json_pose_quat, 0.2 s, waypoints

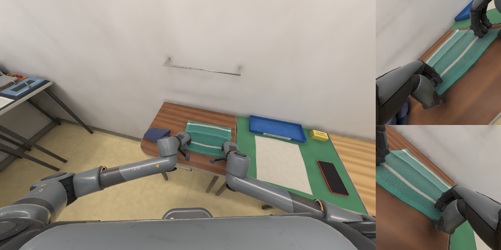R 416 -206 818, 9 -3 -100, 96 -26 10, 30, tips 16 24 123, 26 70 125, 6 71 125, -15 71 121. L 469 2 818, 7 -3 -100, -88 47 -8, 31, tips 16 -23 123, 26 -71 125, 6 -70 125, -15 -71 121. Base. Head -2 52. Camera 123 -2 1443, 62 -2 -78, -3 -100 0
{"right": {"position": [0.416, -0.206, 0.818], "rotation": [0.041, 0.793, 0.607, 0.026], "gripper": 0.030, "thumb": [0.016, 0.024, 0.123], "index": [0.026, 0.070, 0.125], "middle": [0.006, 0.071, 0.125], "ring": [-0.015, 0.071, 0.121]}, "left": {"position": [0.469, 0.002, 0.818], "rotation": [0.023, -0.512, 0.858, -0.033], "gripper": 0.031, "thumb": [0.016, -0.023, 0.123], "index": [0.026, -0.071, 0.125], "middle": [0.006, -0.070, 0.125], "ring": [-0.015, -0.071, 0.121]}, "base": [0.000, 0.000, 0.000], "head": [-0.028, 0.899]}

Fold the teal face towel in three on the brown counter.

{"right": {"position": [0.418, -0.207, 0.814], "rotation": [0.042, 0.793, 0.607, 0.025], "gripper": 0.022, "thumb": [0.017, 0.027, 0.124], "index": [0.026, 0.066, 0.125], "middle": [0.006, 0.065, 0.125], "ring": [-0.015, 0.066, 0.121]}, "left": {"position": [0.472, 0.003, 0.813], "gripper": 0.021, "thumb": [0.017, -0.028, 0.123], "index": [0.025, -0.065, 0.125], "middle": [0.006, -0.066, 0.124], "ring": [-0.015, -0.066, 0.121]}}
